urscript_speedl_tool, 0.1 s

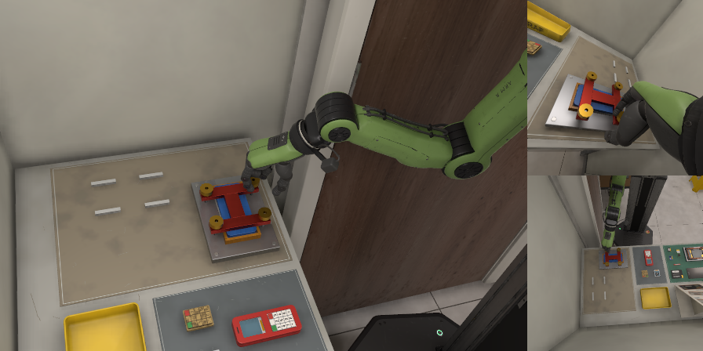R 90 826 703, 0 100 0, -100 0 10, 21, tips 15 22 124, 16 71 126, 6 44 74, -10 40 66. Base. Camera 1706, 8 74 66, 99 -11 0

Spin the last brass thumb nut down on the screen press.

speedl(in_tool([-0.050, 0.016, 0.003, 0.00, 0.00, 0.19]), a=5)
rq_move(197)
set_thumb([0.000, 0.000, 0.000])
set_index([0.000, 0.000, 0.000])
set_middle([0.000, 0.000, 0.000])
set_ring([0.000, 0.000, 0.000])
set_base([0.000, 0.000, 0.00])
